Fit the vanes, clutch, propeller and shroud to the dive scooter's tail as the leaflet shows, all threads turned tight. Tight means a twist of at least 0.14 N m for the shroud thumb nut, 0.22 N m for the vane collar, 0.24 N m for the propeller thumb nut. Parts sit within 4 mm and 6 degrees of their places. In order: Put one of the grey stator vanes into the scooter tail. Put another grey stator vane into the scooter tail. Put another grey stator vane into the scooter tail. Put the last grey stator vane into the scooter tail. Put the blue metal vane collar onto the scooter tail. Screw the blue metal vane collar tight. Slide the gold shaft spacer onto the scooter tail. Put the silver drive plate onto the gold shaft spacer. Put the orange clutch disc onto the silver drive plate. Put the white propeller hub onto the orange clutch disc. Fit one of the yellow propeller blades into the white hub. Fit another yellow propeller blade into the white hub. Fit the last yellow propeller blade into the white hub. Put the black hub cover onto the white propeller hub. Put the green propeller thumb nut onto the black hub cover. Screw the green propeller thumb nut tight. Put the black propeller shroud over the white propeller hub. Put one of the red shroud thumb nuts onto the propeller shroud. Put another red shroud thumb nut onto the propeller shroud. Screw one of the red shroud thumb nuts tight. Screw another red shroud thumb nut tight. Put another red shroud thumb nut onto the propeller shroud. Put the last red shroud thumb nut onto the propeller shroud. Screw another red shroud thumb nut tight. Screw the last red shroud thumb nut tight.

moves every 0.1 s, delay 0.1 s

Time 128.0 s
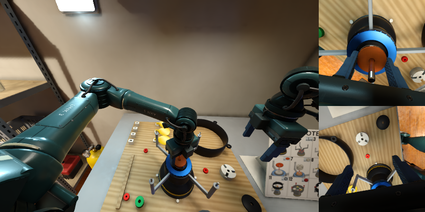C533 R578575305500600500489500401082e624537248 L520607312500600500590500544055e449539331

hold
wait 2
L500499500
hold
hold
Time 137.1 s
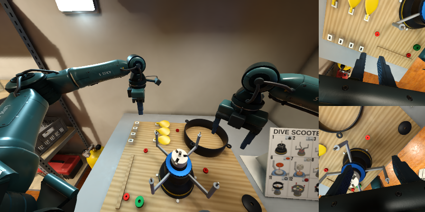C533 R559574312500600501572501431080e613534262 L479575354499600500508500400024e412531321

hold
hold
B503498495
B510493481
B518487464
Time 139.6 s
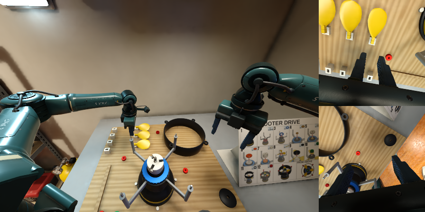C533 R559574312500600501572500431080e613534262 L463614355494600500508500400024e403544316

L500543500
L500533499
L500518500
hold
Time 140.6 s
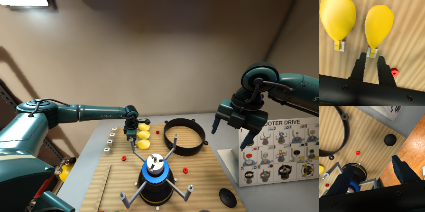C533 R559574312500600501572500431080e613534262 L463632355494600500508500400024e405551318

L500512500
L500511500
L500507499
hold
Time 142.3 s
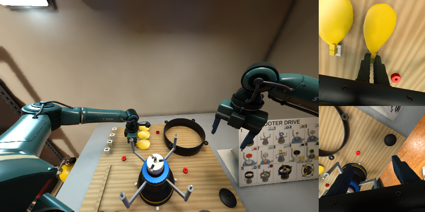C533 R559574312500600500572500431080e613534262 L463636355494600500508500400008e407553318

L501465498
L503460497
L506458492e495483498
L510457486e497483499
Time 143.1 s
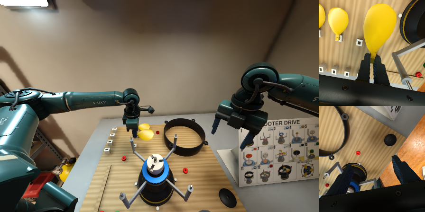C533 R559574312500600500572500431080e613534262 L471603343495600500508500400008e403542316

L531475458
L532476457499500499500
L532477456499500498500
L532477456e529485514
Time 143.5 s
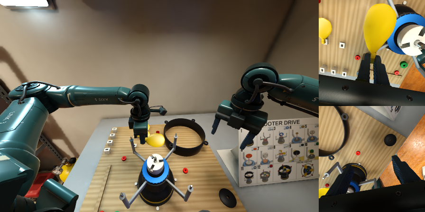C533 R559574312500600500572500431080e613534262 L484592324497600500508500400008e409538320

L532477456500500499500e534480514
L532480457500500498500
L528493461
L522506469499500499500
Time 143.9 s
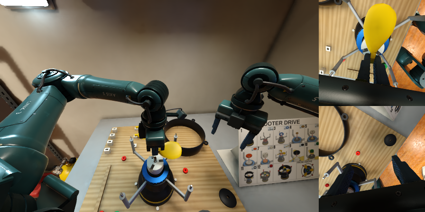C533 R559574312500600500572500431080e613534262 L497583305499600501508501400008e424531326

L513516482
L505519494
L500512499
hold
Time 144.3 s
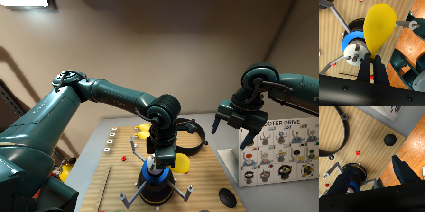C533 R559574312500600501572500431080e613534262 L502590298499600500508500400008e434532329

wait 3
L500500501
hold
L500500501
hold
hold
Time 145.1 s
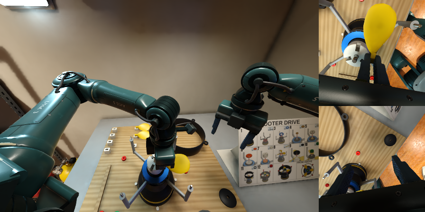C533 R559574312500600501572500431080e613534262 L502590298500600500508500400008e434533329

hold
L500502508
L499504517
L498505520500499500500
L499505518
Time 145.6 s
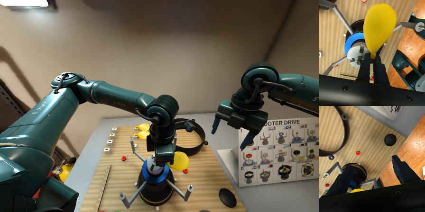C533 R559574312500600501572500431080e613534262 L502591302500600500508500400008e432534329

L500504511
L500504504
L500505500
L500505499
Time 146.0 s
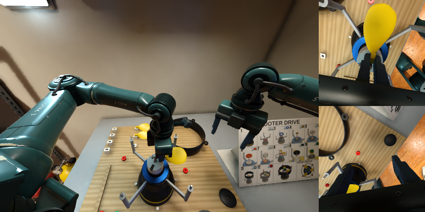C533 R559574312500600501572500431080e613534262 L502593307500600500509500400008e430536328

L500503500
hold
hold
hold
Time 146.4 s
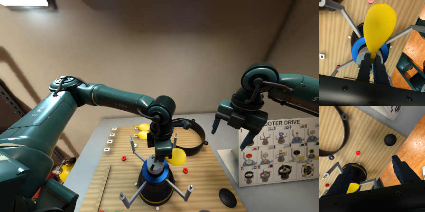C533 R559574312500600501572500431080e613534262 L502594307500600500509500400008e430536329

L500508500
L500516500
L499512499
L500504499500501499510
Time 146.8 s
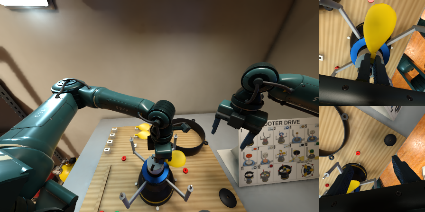C533 R559574312500600501572500431080e613534262 L502598307500600500509500400008e430538329

hold
hold
hold
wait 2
L498485501e500489498
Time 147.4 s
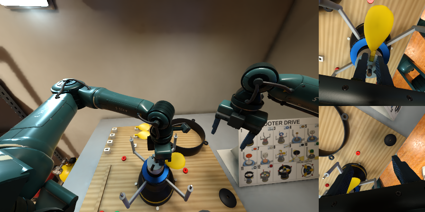C533 R559574312500600501572500431080e613534262 L502598307500600500508500400018e430539329

L496469504
L490464516500500500500
L482472529500500501500
L477495538
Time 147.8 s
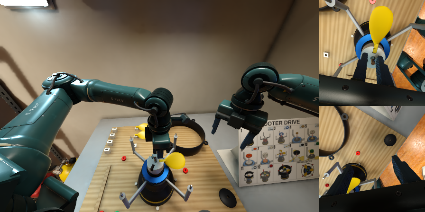C533 R559574312500600501572500431080e613534263 L499588310500600500508500400018e426533327

L475518541500500501503
L475530540500500502500
L476533540
L476534539500500501500
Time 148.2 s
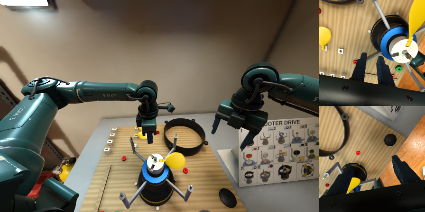C533 R559574312500600501572500431080e613534262 L489592327498600500508500400021e415537323

L475534539e489509494
L475535540501500501500e492509496
L476534540501500501500
L476534539500500501500
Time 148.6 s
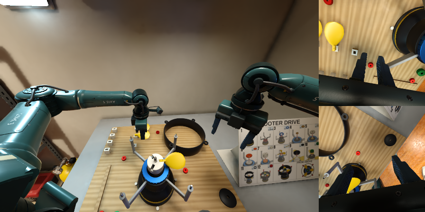C533 R559574312500600501572500431080e613534262 L478607345497600499508500400021e410542321

L476534539500500501503
L476534539501500501500
L477533538501500501500
L480528533
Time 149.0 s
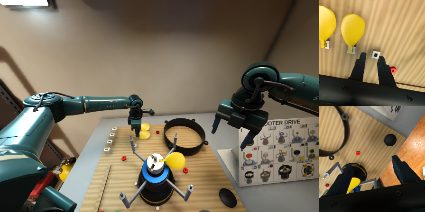C533 R559573312500600501572500431080e613533262 L468622362495600499508499400024e411548321

L485521526
L493511514
hold
hold
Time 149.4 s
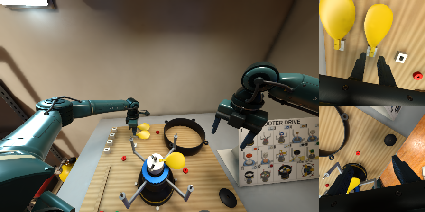C533 R559573312500600501572500431080e613533262 L461631373494600499508499400024e414553322

hold
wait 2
L501500500
hold
hold
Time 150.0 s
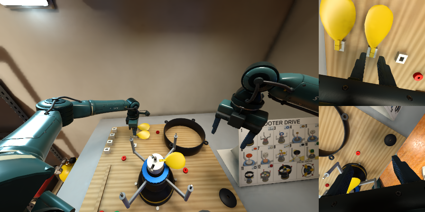C533 R559573312500600501572500431080e613533262 L461631373495600500508500400024e414552323

hold
L500506500500500501495
L500511499500500501494
L500513499
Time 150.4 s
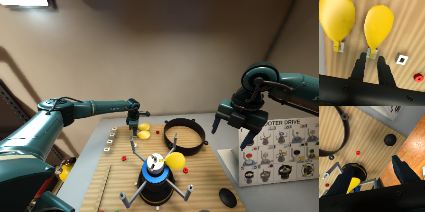C533 R559573312500600501572500431080e613533262 L461633373494600500508500400019e415553323

L500512500
L500507500
L500502500
hold
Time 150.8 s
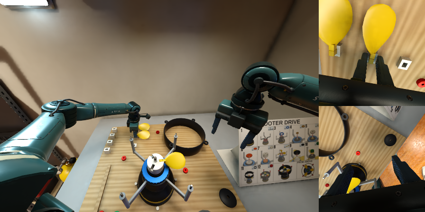C533 R559573312500600501572500431080e613533262 L461637373494600500508500400018e416555323

L500500500500500500482
hold
hold
hold
hold
